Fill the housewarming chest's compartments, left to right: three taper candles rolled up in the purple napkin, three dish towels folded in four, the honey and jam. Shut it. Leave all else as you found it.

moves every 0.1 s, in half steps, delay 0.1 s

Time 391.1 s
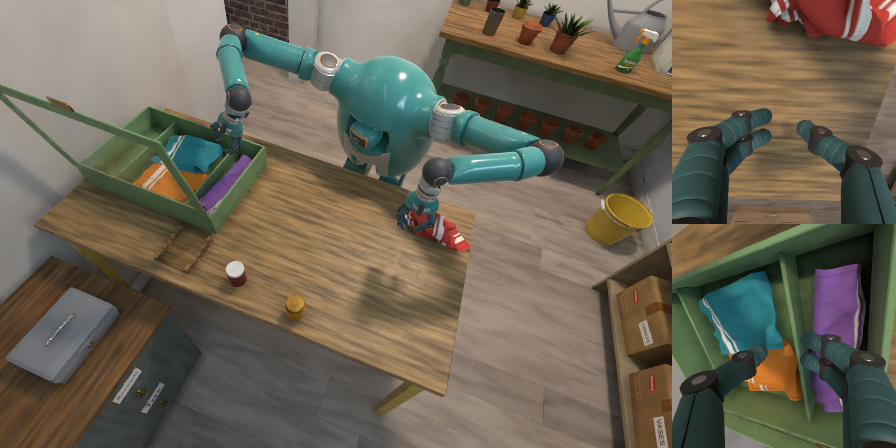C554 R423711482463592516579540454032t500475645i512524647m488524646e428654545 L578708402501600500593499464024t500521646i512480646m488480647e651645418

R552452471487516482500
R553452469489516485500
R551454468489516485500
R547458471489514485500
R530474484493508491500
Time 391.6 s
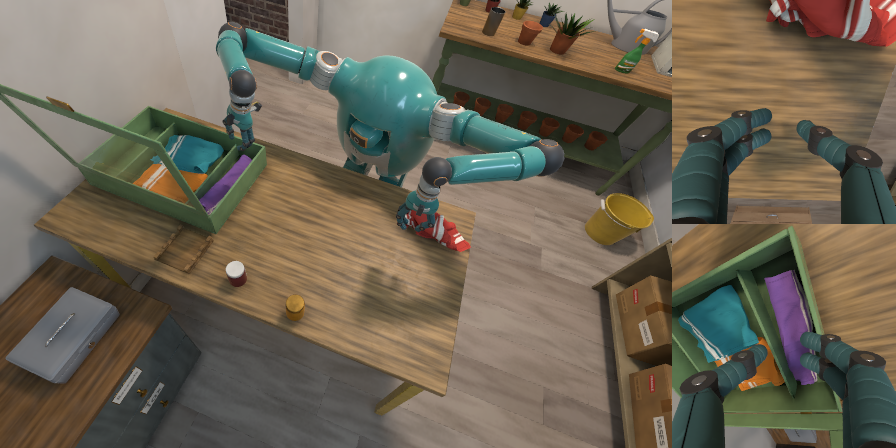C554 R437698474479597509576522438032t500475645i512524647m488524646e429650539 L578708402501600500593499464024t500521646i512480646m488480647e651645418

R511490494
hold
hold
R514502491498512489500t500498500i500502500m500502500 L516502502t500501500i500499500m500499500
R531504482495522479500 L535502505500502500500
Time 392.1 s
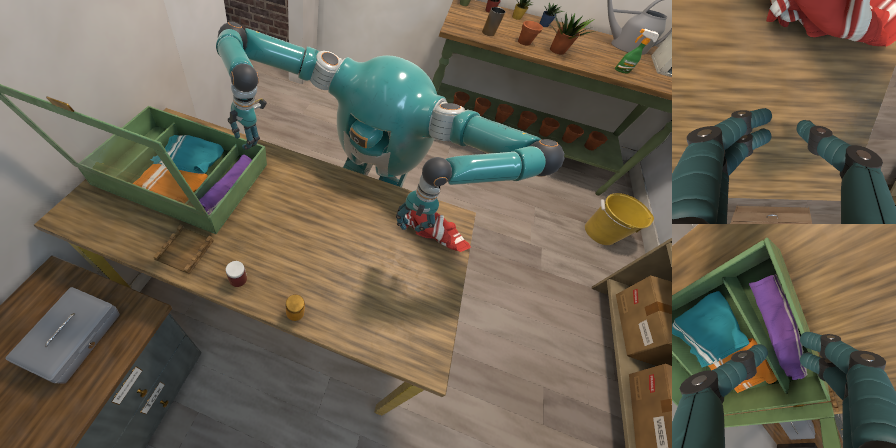C554 R441695471483598506574517435032t500475645i512524647m488524646e430649537 L578708402501600500593499464024t500521646i512480646m488480647e651645418

R538504478494524476500 L542504508
R538502478494526476500 L542504508
R539502476494526476500 L540504507500502500500
R538504478495526474500 L540502507
R538504478495524474500 L542502508
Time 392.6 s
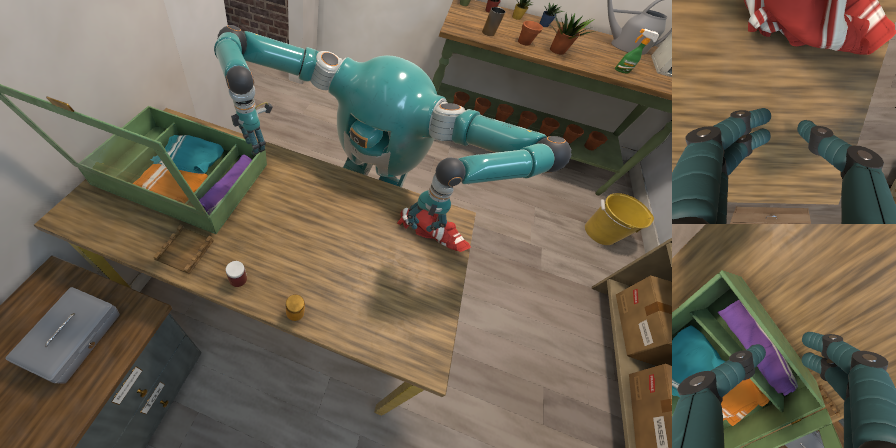C554 R451696465505600502559499420036t500473645i512526647m488526646e429650534 L589709404500600500593500463026t500522646i512479646m488479647e660647424

R538504478494524476500 L542504508500502500500
R538504478494526476500e500502500 L540504507
R538504480494526476500e500498504 L540504507
R536504479494526476500e498506506 L540506507
R536506479495524474500e497510507 L540508507500502500500
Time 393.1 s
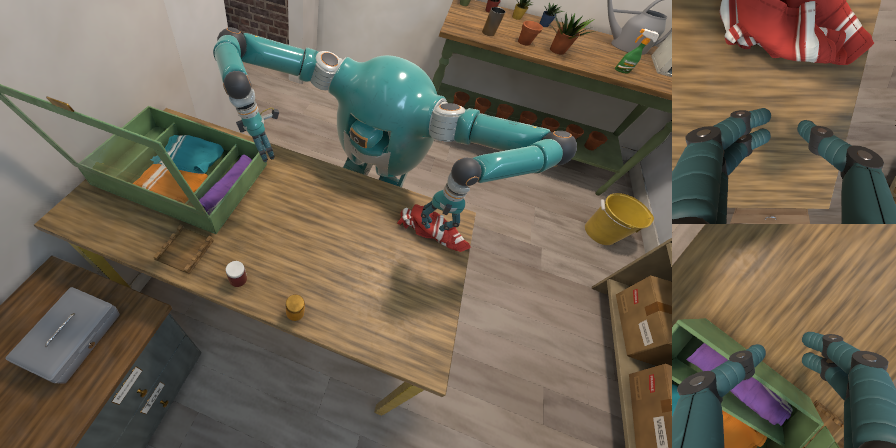C554 R462697459526596493537484409036t500473645i512526647m488526646e429651534 L600709406500600500592500462026t500522646i512479646m488479647e669649433

R536506479497524475500 L539510509
R536506479499524474500 L541512509501502498500
R536508479502524473500 L540514507
R536510479504522474500 L538516506500502500500
R533510481504522474500 L538518506
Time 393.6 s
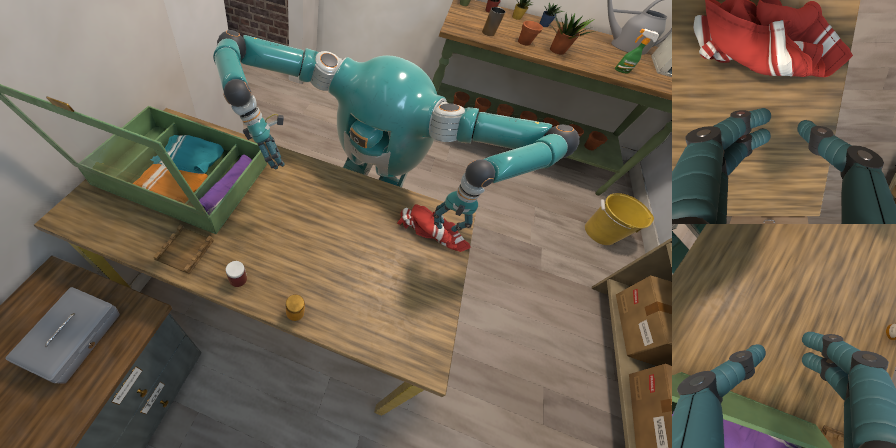C554 R472699453545587483511476403036t500473645i512526647m488526646e428654534 L611712408501600500592500460026t500522646i512479646m488479647e676651443

R533508481504522474500 L540520507500502500500e519514535
R532510482504522474500 L538520506
R535512481504522472500 L538522506500502500500
R533512481504522472500 L540522507
R532510482504522474500 L540522507
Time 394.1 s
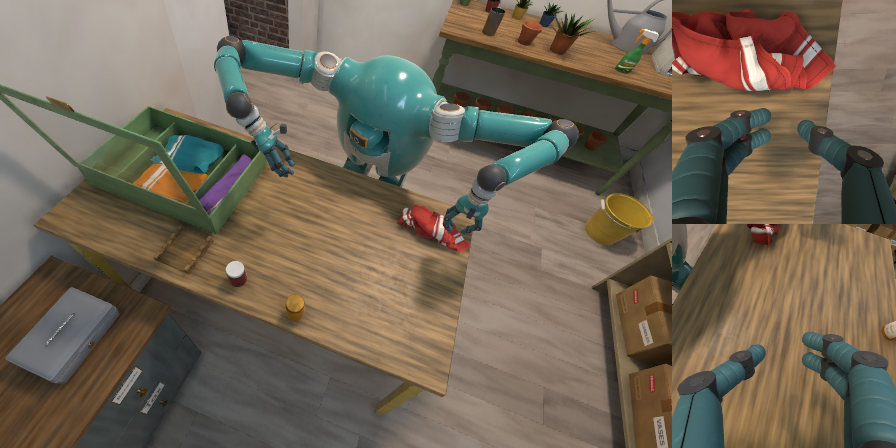C554 R482701448562575475485480403036t500473645i512526647m488526646e428659534 L621718410500600500591500459026t500522646i512479646m488479647e682653453

R534510483504522474500 L538522506500502500500
R535512481504522474500 L538522506
R533512481504522474500 L540520507
R532510482504522472500e498518499 L540520507500502500500
R534510483504522472500e499518497 L540522507
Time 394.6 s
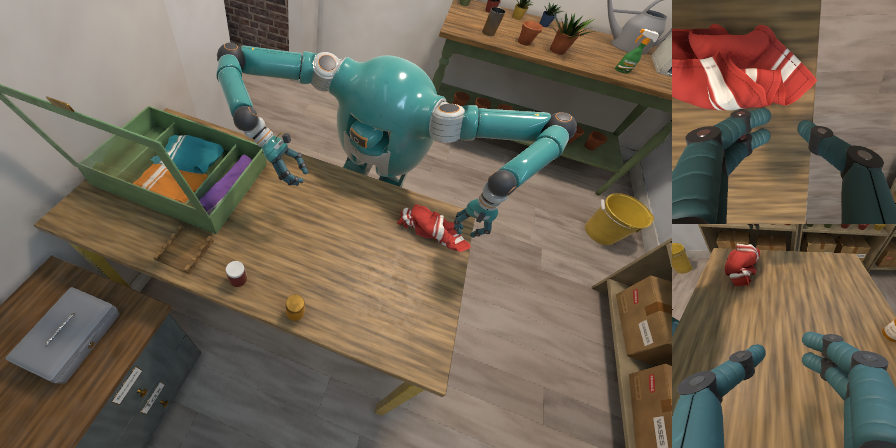C554 R491704442572559464462490408036t500473645i512526647m488526646e427664534 L632724411500600500590500457026t500522646i512479646m488479647e685654463

R532512482503522475500e498518499 L536520505498502499500
R520506488501514485500e500512500 L522512504
R506504496500504494500e500506500 Le502506505
hold
hold
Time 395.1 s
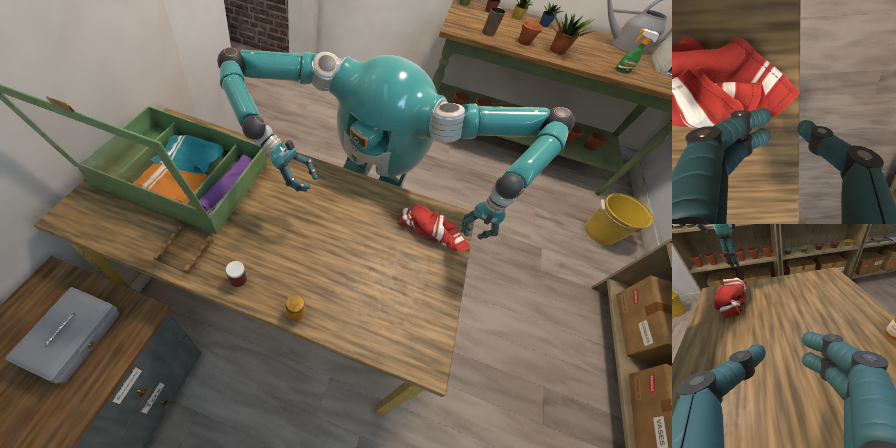C554 R498705439576547454448500414036t500473645i512526647m488526646e427667533 L639727413500600499590500456026t500522646i512479646m488479647e686655469

L503514503500504500500t500497500i500503500m500503500
L507530505500510500500t500494498i500503499m500504499
L507536505500512500500t500497500i500502500m500503500
L507536505500510500500t500494498i500504499m500505499
L506536507501510498500t500501501i500500501m500500501
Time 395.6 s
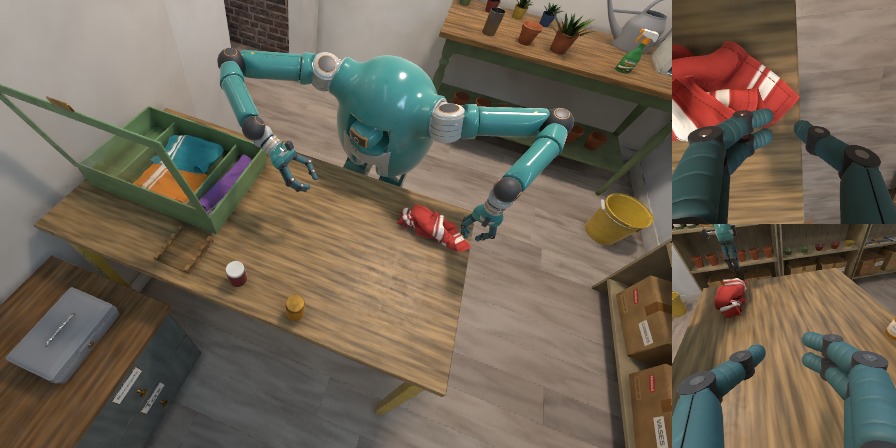C554 R498705439576547455449500414036t500473645i512526647m488526646e426668533 L640733413500600500587500451019t500518645i512482646m488482646e686655469

L506536507500510500500
L506536507500510500500i500499501
L509534505500510500500m500499500
L505520504
hold
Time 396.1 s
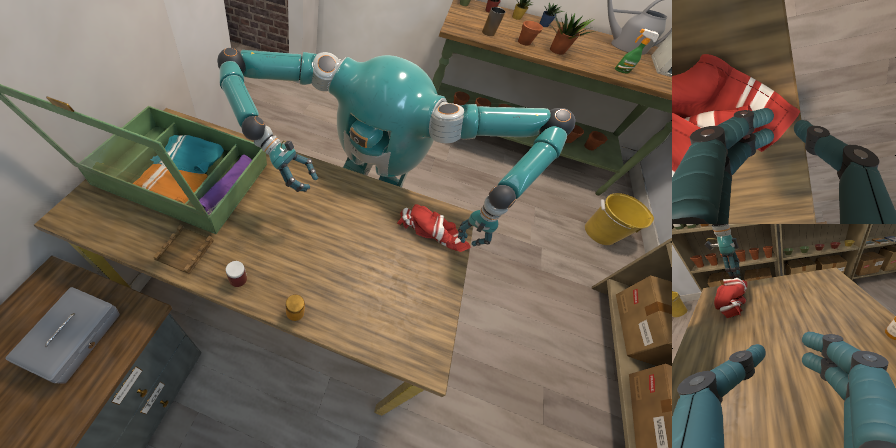C554 R498705439576547455449500414036t500473645i512526647m488526646e426668533 L642742415500600500582500443019t500519646i512482647m488482647e686654468

L500500500
hold
L500502500
L498506499
L497512501
L497516501
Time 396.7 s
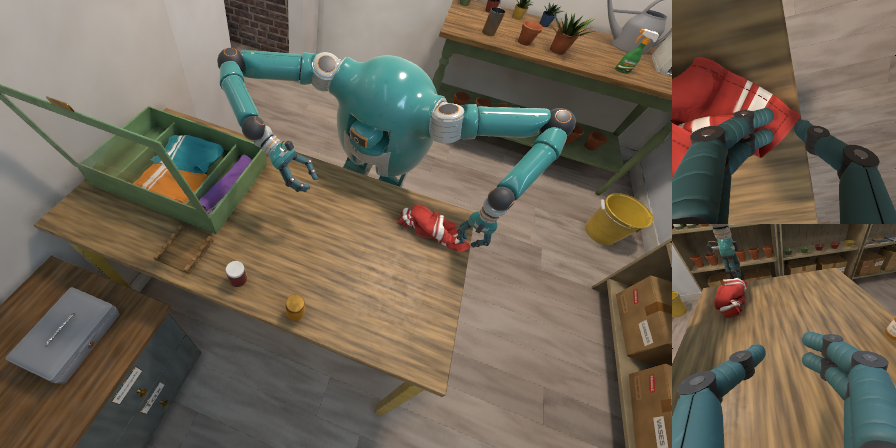C554 R498705439576547455449500414036t500473645i512526647m488526646e426668533 L642744415500600500582500443020t500519646i512482647m488482647e686654467

L497516501
L497514501
L497514501e494490487
L496514500e494486483
L496514500e495490485
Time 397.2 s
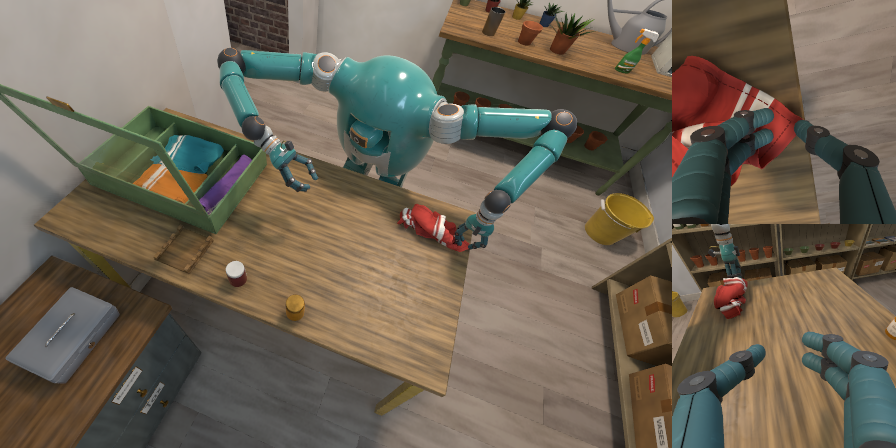C554 R498706439576547455449500414036t500473645i512526647m488526646e426668533 L641748415500600500582500443020t500519646i512482647m488482647e685653464

L497508501e495494490
hold
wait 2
Lt500495500i500504500m500505500
L499504502
Lt500495500i500504500
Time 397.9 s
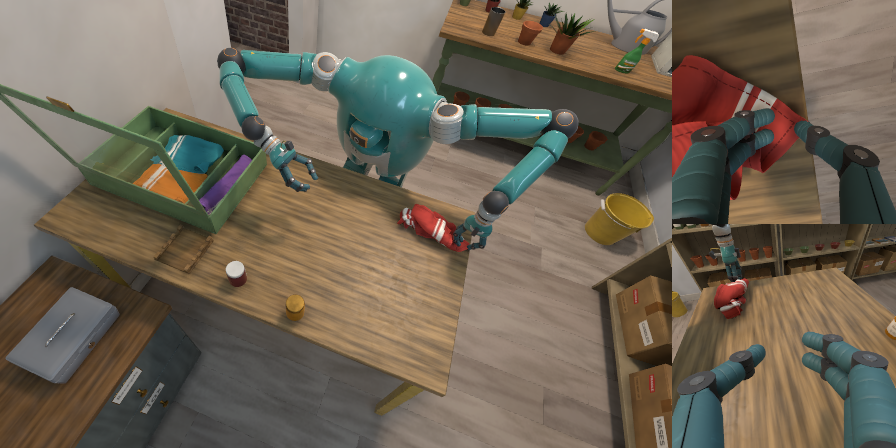C554 R498706439576547455449500414036t500473645i512526647m488526646e426668533 L640749416500600500582500443018t500518646i512483646m488483646e684651462

L499504502t500495500i500504500m500505500
L497504501t500495500i500504500
L497504503t500495500i500504500m500505500
Lt500495500i500504500m500505500
L499504502t500496500i500504500m500504500
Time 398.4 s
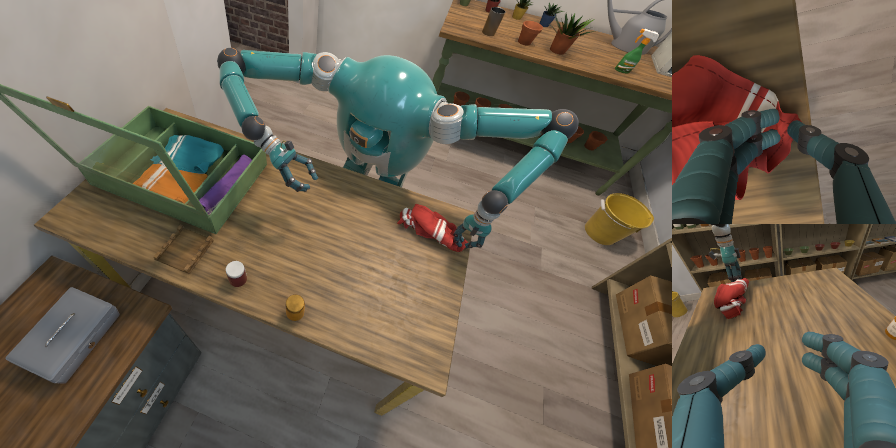C554 R498705439576547455449500414036t500473645i512526647m488526646e426668533 L640749416500600500582500443003t500510645i512489646m488490646e684651462

Lt500496500i500504500m500504500
Lt500496500i500504500m500505500
R500500500 Lt500501500i500504500
Li500505500m500506500
Lt500500499i500506499m500501499
Li500506499
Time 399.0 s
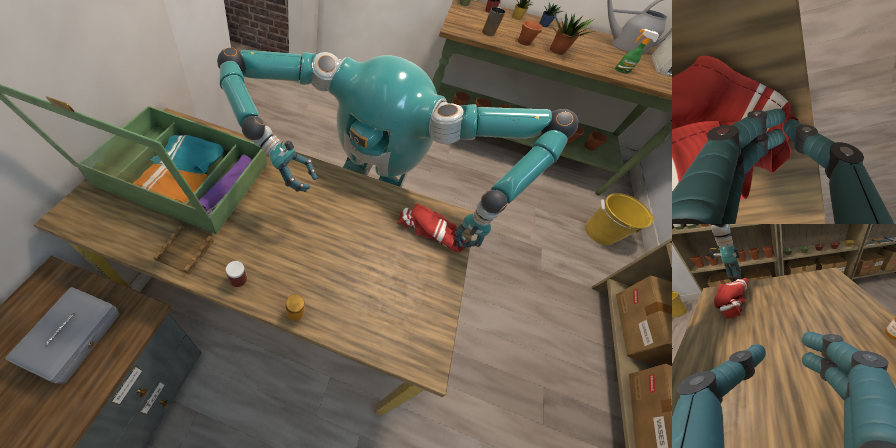C554 R497705439576547455449500414036t500473645i512526647m488526646e426668533 L639749416500600500582500443000t500509646i512494647m488495647e684651462

Lt500494498i500504498m500505498
Lt500486494i500509496m500511496
Lt500479489i500515492m500517492
Lt500478488i500516491m500518491
Li500515492
L503498499
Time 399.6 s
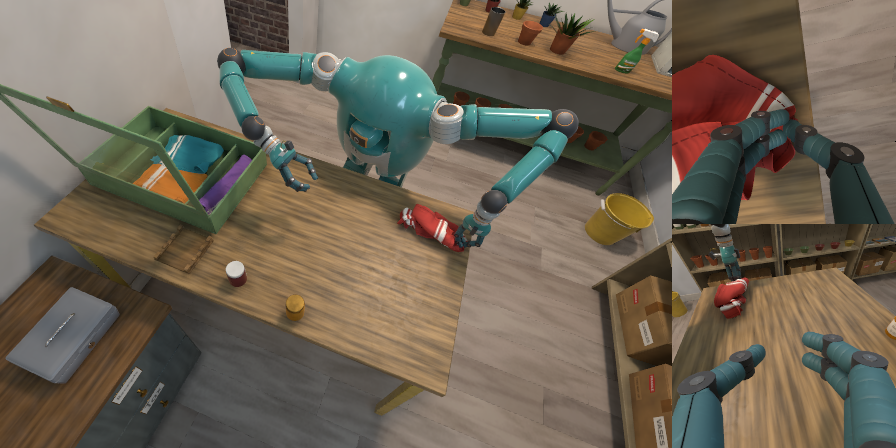C554 R497705439576547455449500414036t500473645i512526647m488526646e426668533 L639749416500600500582500443000t500508645i512497646m488496647e684651462

L501486498
L500476496
L500472496
L500472496
L499472497
